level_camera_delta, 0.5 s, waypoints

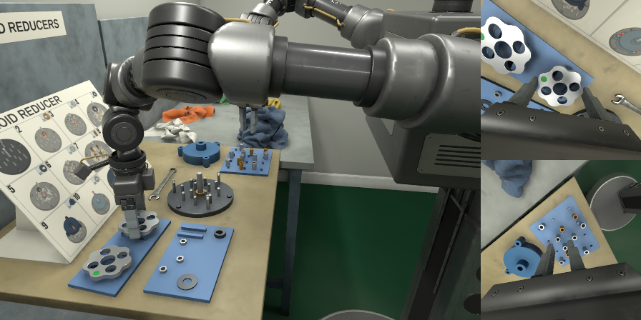R 25 349 966, 0 100 0, 86 0 -51, 25. L -221 418 580, 0 100 0, -14 0 99, 84. Base. Camera 1306, 0 43 90, 100 0 0

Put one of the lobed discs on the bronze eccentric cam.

R501500500 L560444577500494500488 B500500500
